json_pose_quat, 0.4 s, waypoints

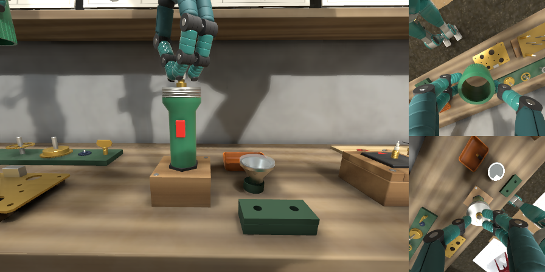R 449 34 183, -1 1 -100, -78 -62 0, 18, tips 0 -18 146, 12 17 147, -12 17 147. L 402 239 247, 0 0 -100, 52 85 0, 51, tips 0 34 145, 12 -33 147, -12 -33 147. Base. Head 0 14. Camera 188 0 154, 97 0 -24, 0 -100 0
{"right": {"position": [0.449, 0.034, 0.183], "rotation": [0.002, -0.901, 0.433, 0.007], "gripper": 0.018, "thumb": [0.000, -0.018, 0.146], "index": [0.012, 0.017, 0.147], "middle": [-0.012, 0.017, 0.147]}, "left": {"position": [0.402, 0.239, 0.247], "rotation": [0.001, -0.272, -0.962, 0.000], "gripper": 0.051, "thumb": [0.000, 0.034, 0.145], "index": [0.012, -0.033, 0.147], "middle": [-0.012, -0.033, 0.147]}, "base": [0.000, 0.000, 0.000], "head": [-0.001, 0.244]}

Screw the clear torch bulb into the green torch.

{"right": {"position": [0.449, 0.033, 0.184], "rotation": [0.005, -0.909, 0.416, 0.004], "gripper": 0.009, "thumb": [0.000, -0.013, 0.146], "index": [0.012, 0.012, 0.147], "middle": [-0.012, 0.012, 0.147]}, "left": {"position": [0.401, 0.239, 0.248], "gripper": 0.036, "thumb": [0.000, 0.012, 0.140], "index": [0.012, -0.015, 0.142], "middle": [-0.012, -0.016, 0.143]}}
